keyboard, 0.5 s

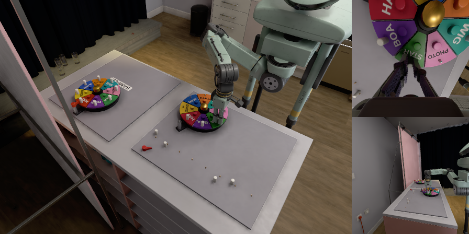R 184 780 735, -1 100 0, 54 1 84, 11. Base. Camera 855, -1 72 69, 100 1 0

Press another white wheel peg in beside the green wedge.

> a1 r19 s1 x11
